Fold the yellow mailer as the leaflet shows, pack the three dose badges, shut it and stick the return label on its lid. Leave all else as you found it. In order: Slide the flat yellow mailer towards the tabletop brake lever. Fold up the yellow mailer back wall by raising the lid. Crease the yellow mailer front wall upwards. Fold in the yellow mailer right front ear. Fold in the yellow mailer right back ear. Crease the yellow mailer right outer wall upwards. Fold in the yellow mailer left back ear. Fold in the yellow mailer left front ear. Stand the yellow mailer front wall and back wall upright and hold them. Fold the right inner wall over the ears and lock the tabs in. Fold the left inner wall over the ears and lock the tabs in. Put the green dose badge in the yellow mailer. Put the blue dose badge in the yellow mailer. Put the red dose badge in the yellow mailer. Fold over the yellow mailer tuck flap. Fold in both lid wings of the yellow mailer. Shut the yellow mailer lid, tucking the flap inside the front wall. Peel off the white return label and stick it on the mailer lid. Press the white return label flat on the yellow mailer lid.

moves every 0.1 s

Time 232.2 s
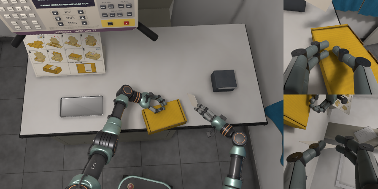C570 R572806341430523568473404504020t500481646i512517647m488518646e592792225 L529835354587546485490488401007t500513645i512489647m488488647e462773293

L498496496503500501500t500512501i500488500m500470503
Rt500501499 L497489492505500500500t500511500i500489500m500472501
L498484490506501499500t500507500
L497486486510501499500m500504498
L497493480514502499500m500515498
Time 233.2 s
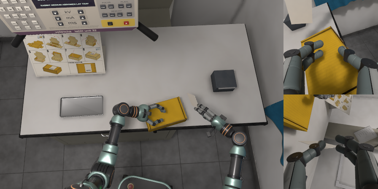C570 R572806341430523568473404504020t500481646i512517647m488518646e592792225 L527829338589546502485533407030t500524645i512477647m488477647e457794261

L496499478517502498500
L496498478516502498500
L496498478516502498500
L496499479516502498500
L496500479517502498500
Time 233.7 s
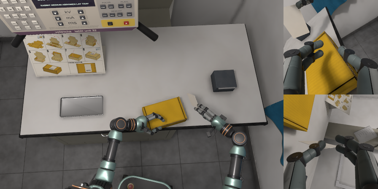C570 R572806341430523568473404504020t500481646i512517647m488518646e592792225 L525828327590541513484561422030t500524645i512477647m488477647e454797243

L497500479517502498500
L497500478517502498500
L497506482513502499500
L497516488509501499500
L497522494506501499500
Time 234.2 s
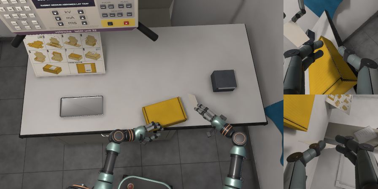C570 R572806341430523568473404504020t500481646i512517647m488518646e592792225 L523833318592535520484578440030t500524645i512477647m488477647e453797230

L498524499
L497517506
L495506512
L494500516
L494499517
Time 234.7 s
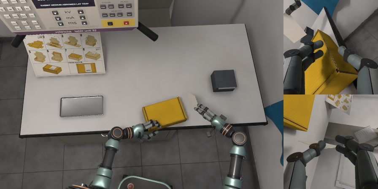C570 R572806341430523568473404504020t500481646i512517647m488518646e592792225 L521839324592534520483579441030t500524645i512477647m488477647e451798236

L494499516
L494499517
L494499516
Rt500501500 L494499516
L494499517
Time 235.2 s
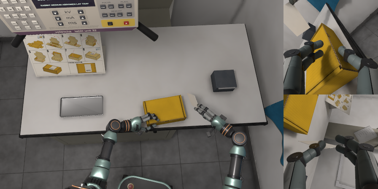C570 R572806341430523568473404504019t500481646i512517647m488518646e592792225 L518839333592534520483579441030t500524645i512477647m488477647e449797246

L494498516
L497483510500500501500
L500463500500501502500
Rt500499500 L501454502499503507500
L501456511498505512500
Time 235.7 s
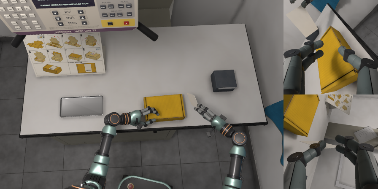C570 R572806341430523568473404504019t500481646i512517647m488518646e592792225 L517824338590541517476577441030t500524645i512477647m488477647e448797249

L501460519497506515500
L500464522496507517500
L499466522497507517500
L499465522497507517500
L500465521497507517500
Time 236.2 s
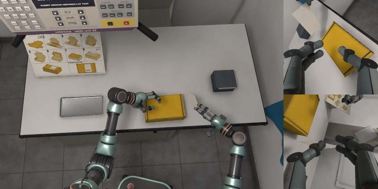C570 R572806341430523568473404504020t500481646i512517647m488518646e592792225 L517806350573568503446561441030t500524645i512477647m488477647e456790271

L501466520497507516500
R493496500 L504469517497507516500
R483493501 L510470515497507517500
R476491502 L515473511497507517500
R475490502 L519476508497507516500
